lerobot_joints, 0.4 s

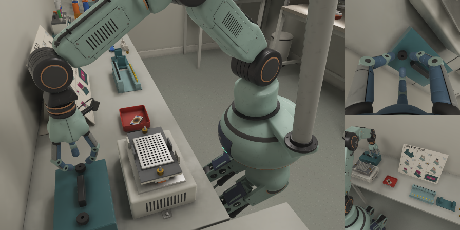R joints -23 31 78 -5 61 -86, 514 217 111, 0 0 -100, -36 93 0, 37, tips 0 -27 146, 23 13 147, -23 13 147. Torso joints 192. Base. Camera 343 715 587, -12 -80 -59, -99 15 0
{"j1.pos": -22.8, "j2.pos": 30.6, "j3.pos": 78.5, "j4.pos": -4.8, "j5.pos": 61.2, "j6.pos": -86.1, "grip.pos": 26, "thumb_x.pos": 0.0, "thumb_y.pos": -27.0, "thumb_z.pos": 146.5, "index_x.pos": 22.7, "index_y.pos": 13.0, "index_z.pos": 146.9, "middle_x.pos": -23.3, "middle_y.pos": 13.4, "middle_z.pos": 146.7, "t1.pos": 191.6, "forward.pos": 0.0, "left.pos": 0.0, "turn_left.pos": 0.0}

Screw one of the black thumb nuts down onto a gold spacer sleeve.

{"j1.pos": -22.7, "j2.pos": 31.2, "j3.pos": 78.7, "j4.pos": -4.9, "j5.pos": 60.3, "j6.pos": -86.1, "grip.pos": 26, "thumb_x.pos": 0.0, "thumb_y.pos": -26.9, "thumb_z.pos": 146.8, "index_x.pos": 23.1, "index_y.pos": 13.2, "index_z.pos": 147.0, "middle_x.pos": -23.1, "middle_y.pos": 13.9, "middle_z.pos": 146.9, "t1.pos": 191.6, "forward.pos": 0.0, "left.pos": 0.0, "turn_left.pos": 0.0}
